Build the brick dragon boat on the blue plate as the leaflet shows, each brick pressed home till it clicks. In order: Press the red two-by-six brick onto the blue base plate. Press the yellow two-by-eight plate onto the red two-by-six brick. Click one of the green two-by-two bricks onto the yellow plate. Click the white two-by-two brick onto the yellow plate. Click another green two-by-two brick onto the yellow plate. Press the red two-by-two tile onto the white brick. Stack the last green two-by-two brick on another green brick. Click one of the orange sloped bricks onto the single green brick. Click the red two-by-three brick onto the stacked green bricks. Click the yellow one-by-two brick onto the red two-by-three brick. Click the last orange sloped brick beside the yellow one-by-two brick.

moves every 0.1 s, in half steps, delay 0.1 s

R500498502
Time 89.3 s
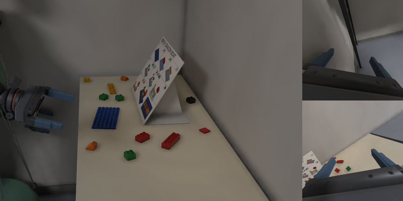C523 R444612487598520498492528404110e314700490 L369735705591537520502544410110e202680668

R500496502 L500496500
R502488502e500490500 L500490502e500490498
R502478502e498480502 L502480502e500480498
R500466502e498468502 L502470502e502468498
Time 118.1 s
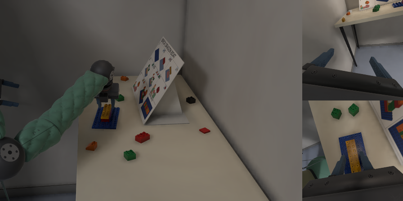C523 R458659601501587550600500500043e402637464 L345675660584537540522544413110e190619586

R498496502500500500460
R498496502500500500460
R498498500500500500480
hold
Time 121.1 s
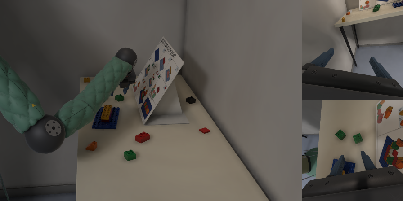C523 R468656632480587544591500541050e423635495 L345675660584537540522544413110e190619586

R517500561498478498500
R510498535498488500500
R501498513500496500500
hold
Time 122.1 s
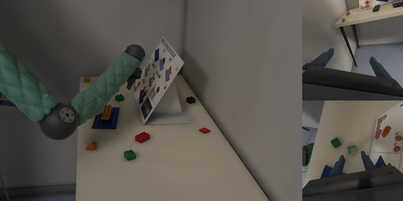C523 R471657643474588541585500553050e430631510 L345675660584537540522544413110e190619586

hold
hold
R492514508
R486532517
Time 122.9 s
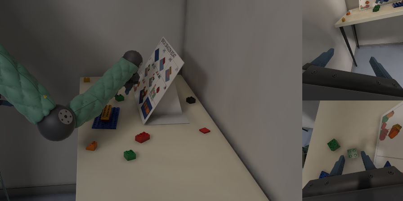C523 R469664646475588541585500553050e427634512 L345675660584537540522544413110e190619586

R492516508
R498504502
hold
R498498500500500500460
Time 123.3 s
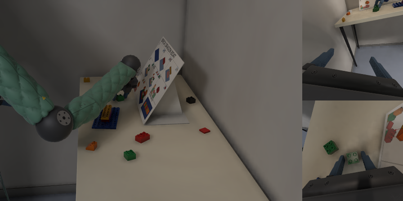C523 R467670649475588541585500553050e425636514 L345675660584537540522544413110e190619586

R498496500500500500460
R498496500500500498460
R500496500500500498490
R498498502500500500490
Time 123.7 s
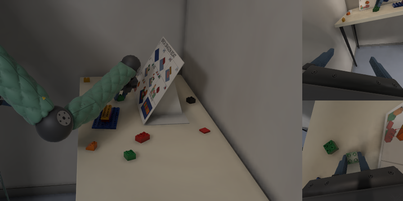C523 R467670649475588541585500553031e425636514 L345675660584537540522544413110e190619586

R498496502500500500490
hold
hold
R498498500
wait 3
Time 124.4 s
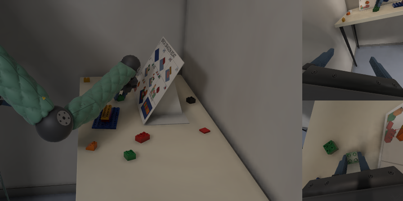C523 R467670649475588541585500553031e425636514 L345675660584537540522544413110e190619586

R498470498
R497440493500504500500
R493424476500516500500e504494474
R486428452500530500500e487504450
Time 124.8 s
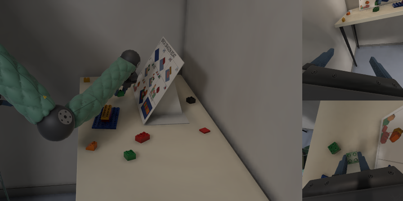C523 R467662648476588542586499550031e427634513 L345675660584537540522544413110e190619586

R478444427500536500500e472512424
R475464410500538500500e463514410
R475486404500538502500e453516401
R475498402500538502500e447512400
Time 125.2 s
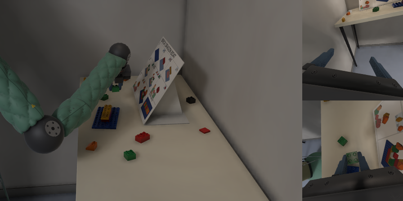C523 R463653634487588546596499529031e421636498 L345675660584537540522544413110e190619586

R475508410500534500500e445510407
R478516425500528500500e448510424
R484526451500520500500
R491530475500510500500
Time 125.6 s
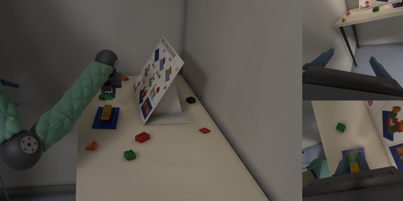C523 R459654615498587548600500504031e410639478 L345675660584537540522544413110e190619586

R496520491
R498508498
R498500502
hold
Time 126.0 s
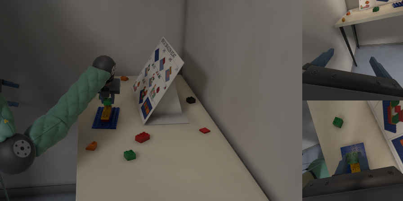C523 R458659612500587548600500500031e406640474 L345675660584537540522544413110e190619586

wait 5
R498496502
hold
hold
hold
R498502502
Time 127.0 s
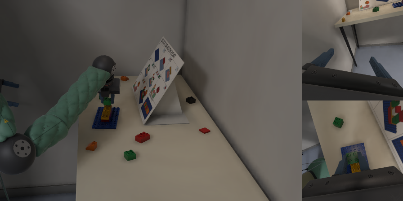C523 R458659612500587548600500500031e406640474 L345675660584537540522544413110e190619586

R498506502
R498508502
R498508502
R498508502
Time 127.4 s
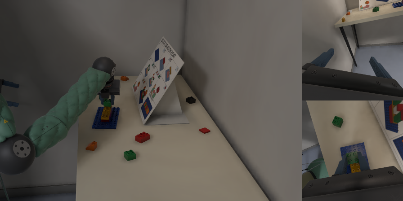C523 R458661612500587548600500500031e406640474 L345675660584537540522544413110e190619586

R498508502
R498510500
R498514500
R498514500
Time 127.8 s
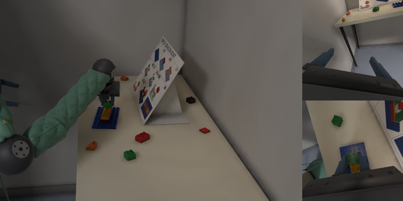C523 R458662612500587549600500500031e405640474 L345675660584537540522544413110e190619586

hold
hold
R498504502498502500510
R498498502498502500519
R498496502
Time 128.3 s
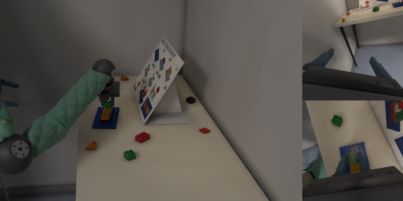C523 R458662612500587549600500500031e405640474 L345675660584537540522544413110e191620586

hold
hold
R496490499
R498468500
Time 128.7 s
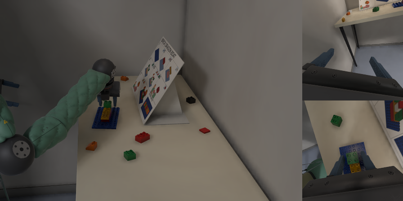C523 R458662612501588548600500499050e405640474 L345675660584537540522544413110e190619586

R503444507498502500500
R515434532496508501500
R529440562496512501500e541504581
R538450583496516501500e542506604
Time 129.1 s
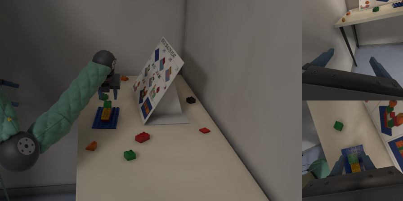C523 R459653614502588547600500497050e410639478 L345675660584537540522544413110e190619586

R542462594494518501500e544502613
R541472598494516499500e542496614
R536478605494516499500e536494619
R525482604494516501500e527490617
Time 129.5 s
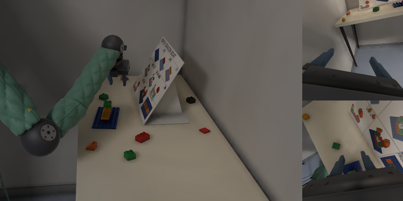C523 R468645634506590543599500485050e419639502 L345675660584537540522544413110e190619586

R515486606494516501500e521490616
R506490608496514501500e515488614
R497494610496514501500e509488615
R490496608494514499500e506482608
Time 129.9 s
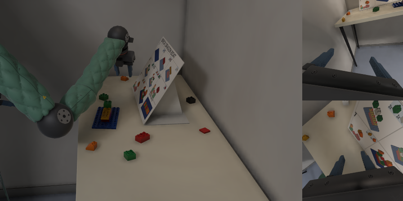C523 R472643653510592539597500475050e424637526 L345675660584537540522544413110e190619585

R481500609494514499500e524464594
R485502609496514501500e524458594
R494506607496514501500e526450592
R506514606495514503500e524444594
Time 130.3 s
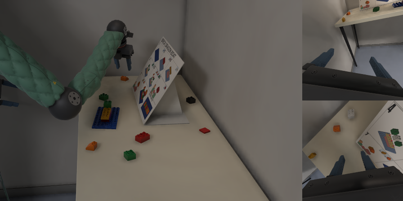C523 R470643680513593533593500464050e427631547 L345675660584537540522544413110e190619585

R524518600496514501500
R542524594495512503500e515438598
R555528582497510503500e518428590
R570528571498512502500e512428591
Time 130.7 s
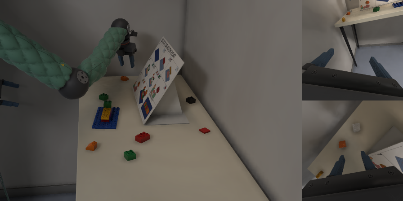C523 R473647699514595528590500456050e431619568 L345675660584537540522543413110e190619585

R571530557498510502500
R564526543498508502500
R553516529498506500500
R530508513
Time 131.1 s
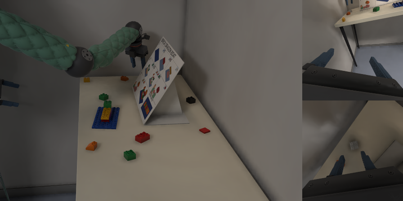C523 R489655716514596524586500449050e432605586 L345675660584537540522543413110e190619585

hold
hold
R501496496
hold
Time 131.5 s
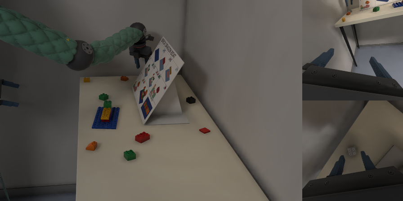C523 R493656718515596523585499448050e432602590 L345675660584537540522543413110e190619585

R498500498
R496516501e498492510
R497534503502496500500e499488512
R499544506e495488523
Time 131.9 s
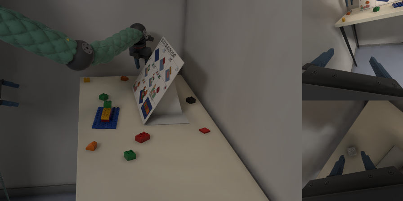C523 R493658718515596523585499448050e432601590 L345675660584537540522543413110e190619585

R503548507500496500500e482490533
R502540509
R503532507
R500514502
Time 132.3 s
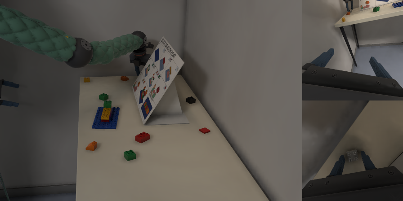C523 R493668720514596524587500450050e430600595 L345675660584537540522543413110e190619585

R499504496
hold
hold
R498496498500500500460
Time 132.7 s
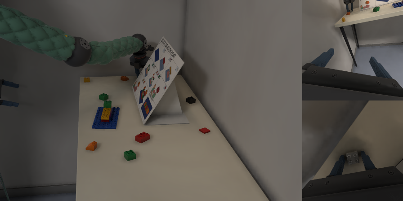C523 R494671720514596524587500450050e429600596 L345675660584537540522544413110e190619585

R498496498500500500460
R498496498500500500460
R498496498500500500460
R498496498502500500490
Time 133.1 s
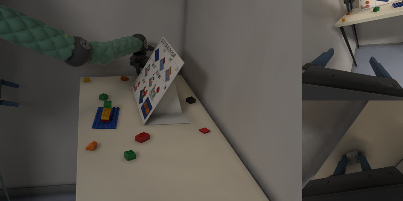C523 R494671721514596524587500450036e428599596 L345675660584537540522543413110e190619585

R498496498502500500490
R499496496500500500490
hold
hold
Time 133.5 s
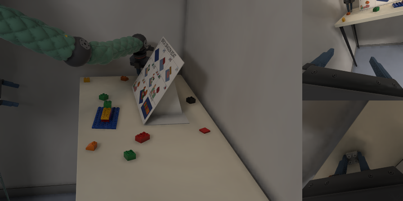C523 R494671721514596524587500450031e428600596 L345675660584537540522543413110e190619585

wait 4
R499496494
hold
hold
R499494496
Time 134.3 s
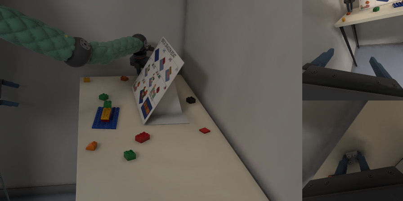C523 R494671720514596524587500450031e429600595 L345675660584537540522543413110e190619585

hold
hold
R498478498
R497450495
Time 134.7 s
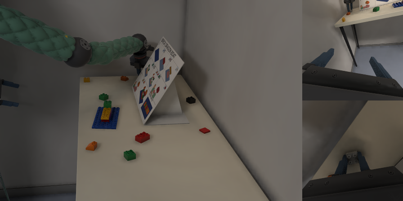C523 R494670720514596524587500450031e429600595 L345675660584537540522543413110e190619585

R490426481500496500500
R479416465500492502500
R466426443498490502500
R454440424498490502500e526536414
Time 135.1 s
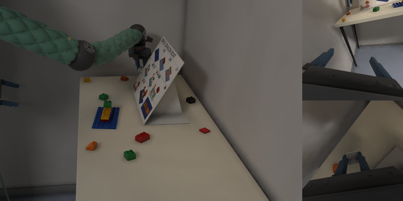C523 R491656715513596524588500453031e434601587 L345675660584537540522543413110e190619585

R447462410498488502500e518548404
R445478407499488504500
R442488403497488503500
R445494399498488502500
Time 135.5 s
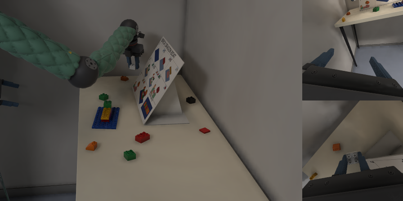C523 R482649700511596524592500460031e439610566 L345675660584537540522543413110e190619586

R451496401500488502500
R456496396500488502500
R467496392498488502500e500524400
R478496390498488502500
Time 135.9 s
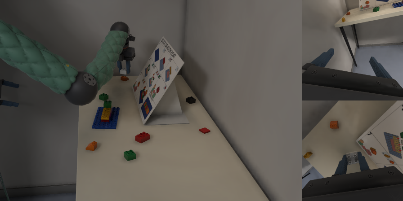C523 R471648679509597524595500468031e441617544 L345675660584537540522543413110e190619586

R489498389500488502500
R499498389500488502500
R501500389500488502500
R497500388500488500500e494500392
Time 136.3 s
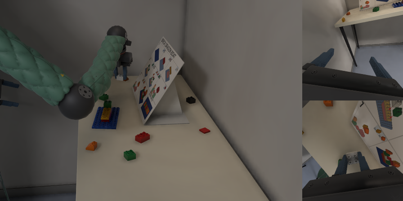C523 R468648656506597525597500476031e442619521 L345675660584537540522544413110e190619586

R488502391500488500500e488500393
R482502391500488500500e486494392
R477500394502488500500e482490391
R471502395502486500500
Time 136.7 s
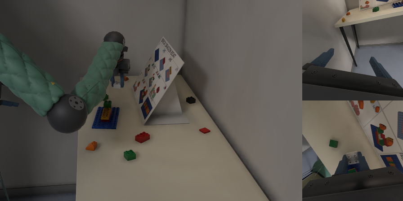C523 R466648629504597526599500486031e440618498 L345675660584537540522544413110e190619586

R468504398500486500500
R470508399500488500500
R472518409502490502500
R476528425502490502500
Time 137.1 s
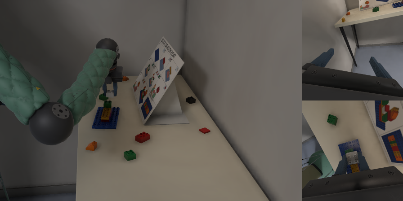C523 R460650607502596527600500495031e435614474 L345675660584537540522544413110e190619586

R484536453500492500500
R492540482
R496530499500498500500
hold
